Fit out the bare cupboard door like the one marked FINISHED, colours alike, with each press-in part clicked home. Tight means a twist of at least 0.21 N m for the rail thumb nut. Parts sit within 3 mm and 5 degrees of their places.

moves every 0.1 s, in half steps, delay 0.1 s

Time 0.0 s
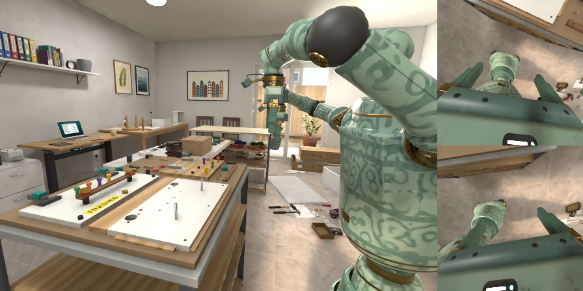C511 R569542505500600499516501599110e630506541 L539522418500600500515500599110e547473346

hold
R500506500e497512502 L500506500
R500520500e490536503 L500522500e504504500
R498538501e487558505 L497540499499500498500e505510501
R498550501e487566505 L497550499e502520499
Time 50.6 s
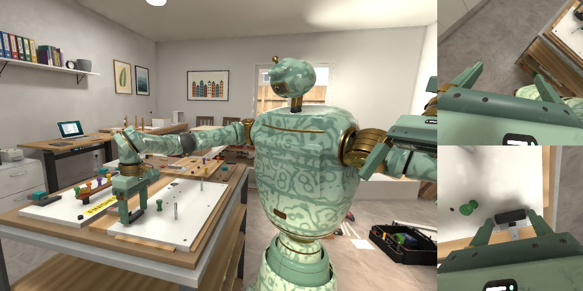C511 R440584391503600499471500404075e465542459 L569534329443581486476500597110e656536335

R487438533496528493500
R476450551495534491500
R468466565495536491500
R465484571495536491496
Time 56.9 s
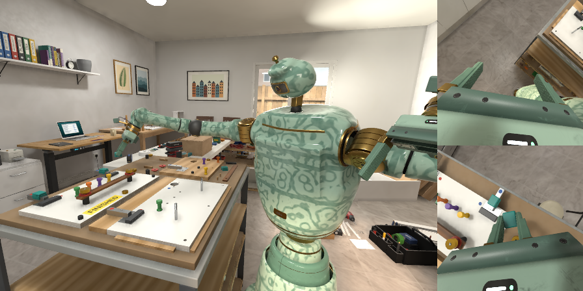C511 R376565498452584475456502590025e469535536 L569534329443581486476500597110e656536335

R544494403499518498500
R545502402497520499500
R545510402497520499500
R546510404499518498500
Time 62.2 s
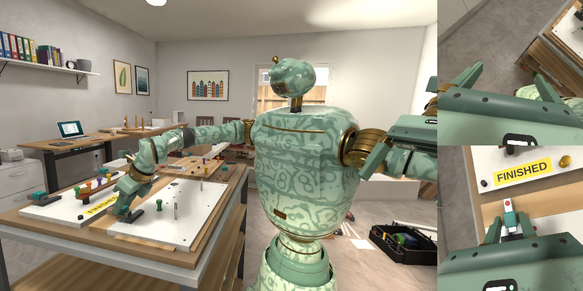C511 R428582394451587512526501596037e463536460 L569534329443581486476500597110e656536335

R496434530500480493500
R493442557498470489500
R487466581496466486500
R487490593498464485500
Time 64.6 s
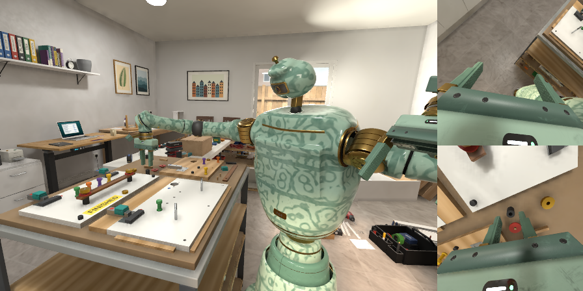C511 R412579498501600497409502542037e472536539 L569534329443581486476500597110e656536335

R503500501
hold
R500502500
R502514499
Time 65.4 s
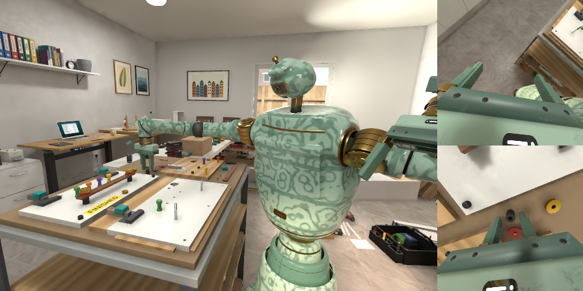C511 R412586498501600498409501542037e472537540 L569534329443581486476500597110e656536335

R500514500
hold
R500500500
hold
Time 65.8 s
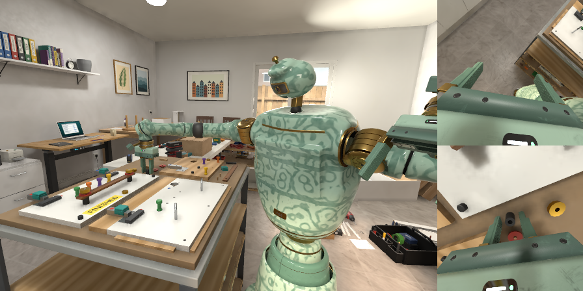C511 R412588498501600498409501542037e472538540 L569534329443581486476500597110e656536335

R501498502500500500463
hold
hold
hold
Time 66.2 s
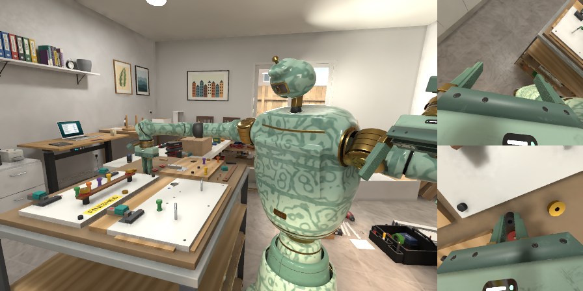C511 R412588498501600498409501542018e472538540 L569534329443581486476500597110e656536335

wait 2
R502470496500494500500
R507438492498488501500
R516416472500478500500
R527416450500472500500
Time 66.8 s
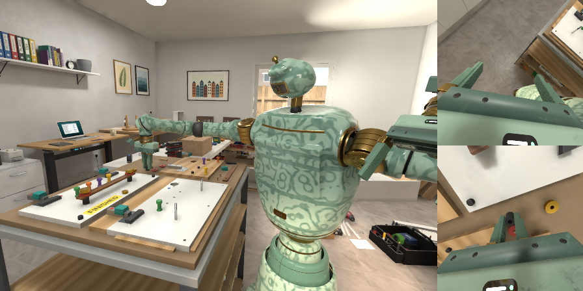C511 R413580497500600497407501536018e472537540 L569534329443581486476500597110e656536335

R537434423500468500500
R547458409499466498500
R552480401501466497500
R552492398500468500500
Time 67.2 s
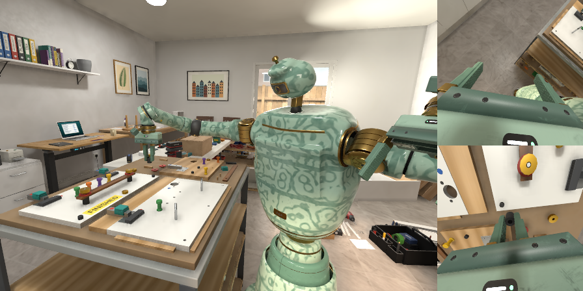C511 R421568481501600498401501513018e468535535 L569534329443581486476500597110e656536335

R553496396500468500500
R555496395499466498500
R553494396499466498500
R553496396499468498500
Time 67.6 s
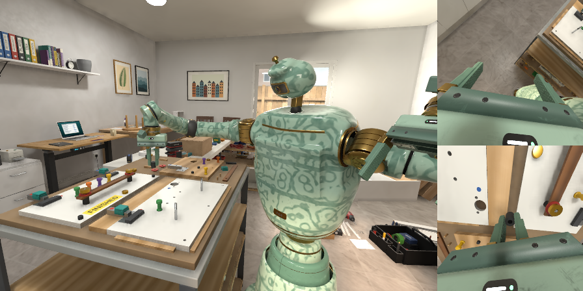C511 R433567459502600498401501489018e463535525 L569534329443581486476500597110e656536335

R552494398500468500500
R554496397500468500500
R554494397497468499500
R553496396497468499500
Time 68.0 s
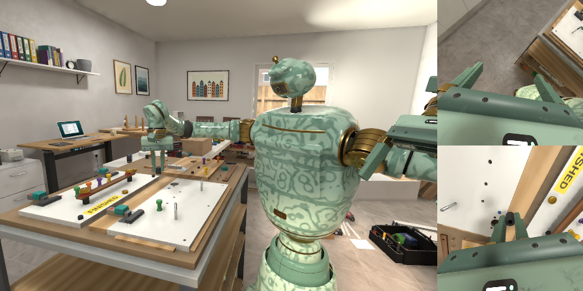C511 R445566438502600499406502466018e458534509 L569534329443581486476500597110e656536335

R551494397498468501500
R552496398500468500500
R552494398500466500500
R552494398497466499500
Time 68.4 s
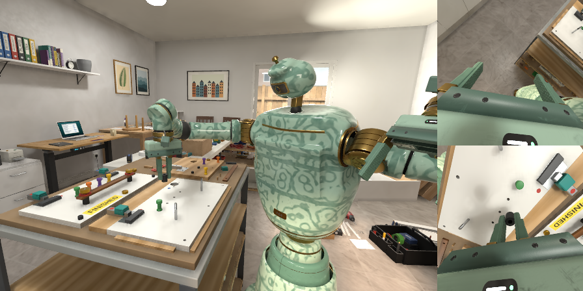C511 R456565417503600500416502445018e456533489 L569534329443581486476500597110e656536335

R552498398497468499500
R550502402498470501500e524492405
R541508419498474501500
R529514442498480501500
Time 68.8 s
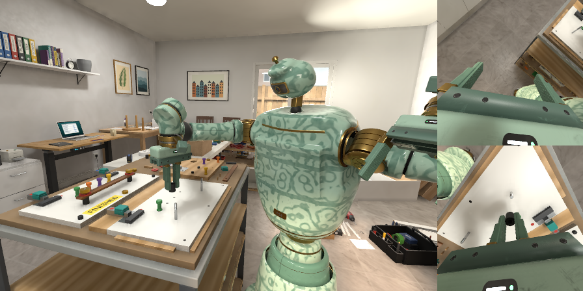C511 R468565396503600500431502427018e460532468 L569534329443581486476500597110e656536335

R514512471
hold
hold
hold
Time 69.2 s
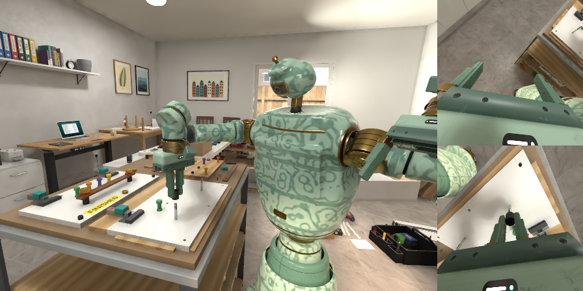C511 R470567390503600499436501423018e463533461 L569534329443581486476500597110e656536335

R501500502500498500500
hold
R501508502500500500500
R501516502
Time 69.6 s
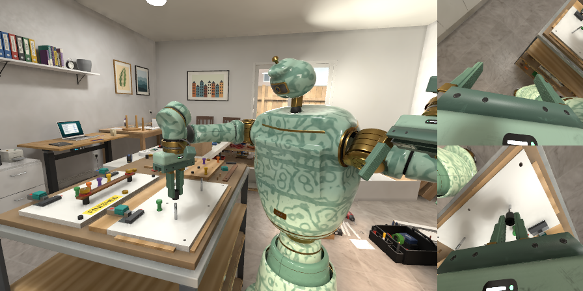C511 R470568390503600499437501423018e463533461 L569534329443581486476500597110e656536335

R501520502
R500518500
R501524502
R501530502
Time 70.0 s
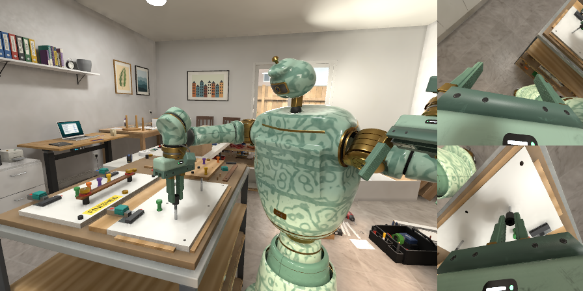C511 R470572391504600499436502423018e463536461 L569534329443581486476500597110e656536335

R500528500
R500520500
hold
R501502502
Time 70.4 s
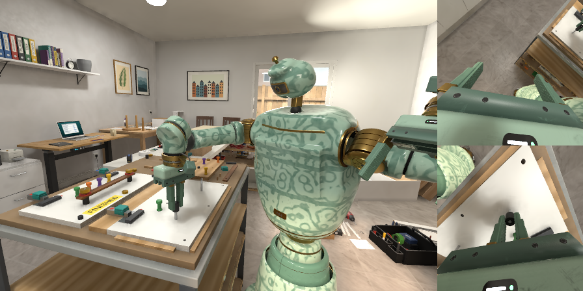C511 R470577391504600499436501423018e463540462 L569534329443581486476500597110e656536335

hold
hold
R500510500
R500522500
R501528502
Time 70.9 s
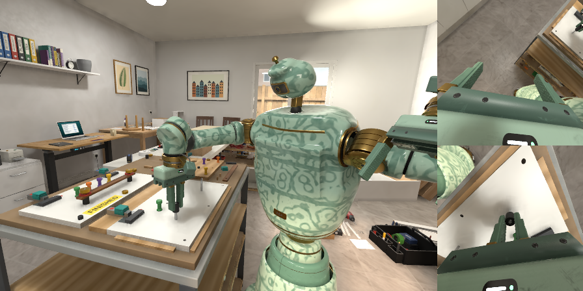C511 R470578391503600499436501423018e463541462 L569534329443581486476500597110e656536335

R501526502
R501520502e504522500
R500512500
hold
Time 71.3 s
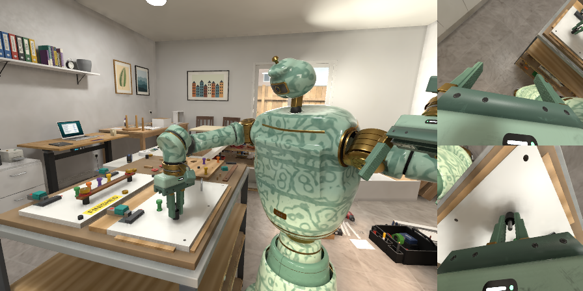C511 R470584391503600499436501423018e464545462 L569534329443581486476500597110e656536335

hold
hold
R501500502500500500513
hold
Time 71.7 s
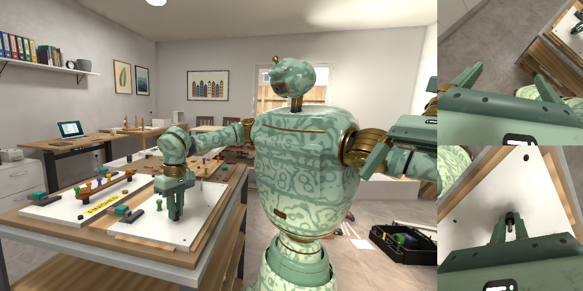C511 R470584391503600499436501423019e464546462 L569534329443581486476500597110e656536335

hold
hold
R500484500
R500456500
R500426504500498500500
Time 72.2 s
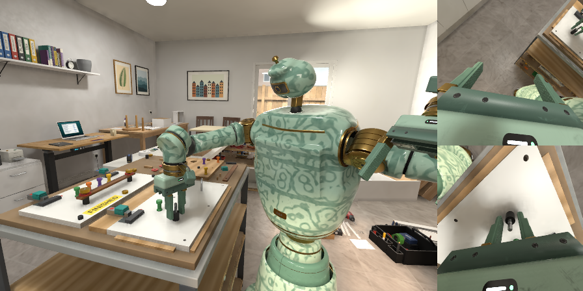C511 R470582391504600499436502423031e464546462 L569534329443581486476500597110e656536335

R500406512500496500500
R497408534500494500500
R491430565500490500500
R487460593500490500500
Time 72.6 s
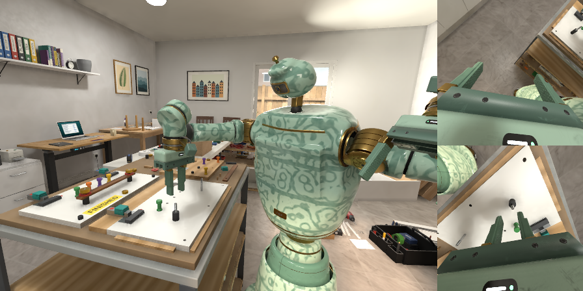C511 R470564395503600499439501421031e462532464 L569534329443581486476500597110e656536335

R485490606502490499500
R483506611502490499500
R485514610502490499500
R486516612502490499500
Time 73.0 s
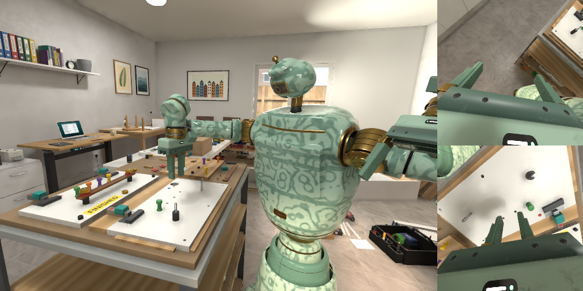C511 R466562417502600498445500416031e457529484 L569534329443581486476500597110e656536335

R486516612502488499500
R485516610502488499500
R483516611502490499500
R484516613502490499500
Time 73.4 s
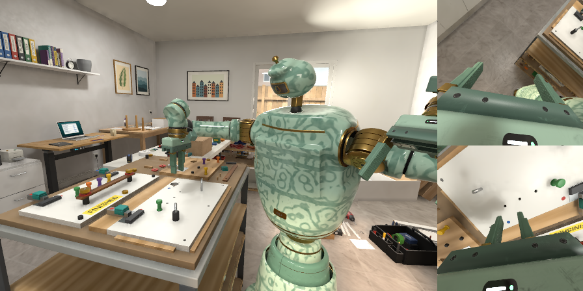C511 R462565439502600498452499412031e457532507 L569534329443581486476500597110e656536335

R484516613502490499500
R486516612502490499500
R486516612500490500500
R485516610500490500500
